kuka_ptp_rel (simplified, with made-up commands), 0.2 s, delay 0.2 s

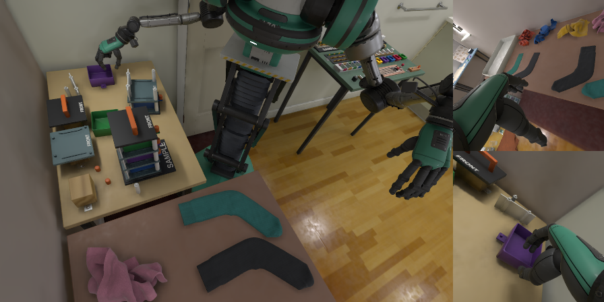R joints -43 4 61 99 54 -37 -20, 66 -637 869, 9 -10 -99, 67 -73 13, 34, tips 15 22 124, 24 71 125, 6 71 125, -10 40 66, -21 39 59. L joints -2 45 35 124 54 -97 3, 380 430 1175, 0 0 -100, -100 0 0, 96, tips 15 12 123, 21 -106 124, 4 -106 126, -13 -107 122, -28 -104 102. Torso joints 425. Base. Camera 825 50 1599, -60 -5 -80, -32 93 18

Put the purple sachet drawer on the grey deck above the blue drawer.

R: PTP_REL {A1 0.67, A2 0.31, A3 -0.93, A4 -2.34, A5 0.81, A6 1.72, A7 -1.58}
R: GRIP(17.1)
R: SET_thumb({thumb_x 0.1, thumb_y 3.3, thumb_z 0.0})
R: SET_index({index_x 0.0, index_y -4.3, index_z 0.0})
R: SET_middle({middle_x 0.0, middle_y -4.3, middle_z 0.0})
L: PTP_REL {A1 -0.04, A2 -0.03, A3 0.08, A4 0.00, A5 0.02, A6 0.00, A7 -0.06}
